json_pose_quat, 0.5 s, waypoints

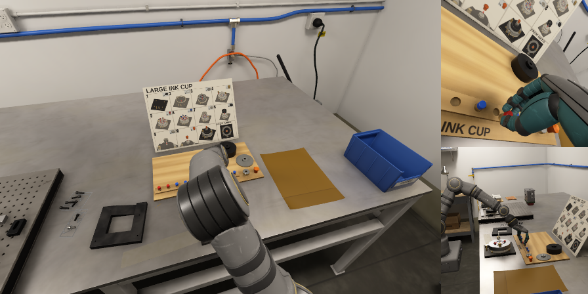R 555 -7 57, 0 0 -100, 88 -48 0, 5, tips 13 29 104, 20 45 106, 5 47 106. Base. Camera 22 137 661, 73 -21 -65, -27 -96 0
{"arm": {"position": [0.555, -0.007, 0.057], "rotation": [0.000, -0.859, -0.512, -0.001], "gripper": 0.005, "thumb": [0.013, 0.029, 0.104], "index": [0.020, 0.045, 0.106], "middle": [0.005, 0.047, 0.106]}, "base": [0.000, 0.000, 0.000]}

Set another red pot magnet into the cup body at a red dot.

{"arm": {"position": [0.464, -0.005, 0.098], "rotation": [0.000, -0.766, -0.643, -0.002], "gripper": 0.000, "thumb": [0.013, 0.038, 0.102], "index": [0.019, 0.042, 0.105], "middle": [0.005, 0.043, 0.105]}, "base": [0.001, 0.000, 0.001]}
